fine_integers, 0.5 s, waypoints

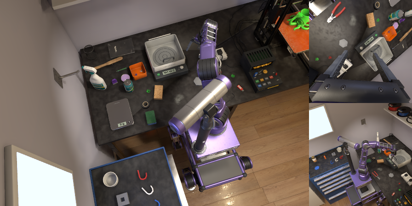R 458 -16 358, 9 27 -96, 66 71 26, 80. Camera -400 390 1641, 42 -5 -91, -28 -96 -8
45800,-1553,35788,-11114,-28896,-4557,8000

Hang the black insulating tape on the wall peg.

46630,16412,28710,-18775,-24984,-2266,8000
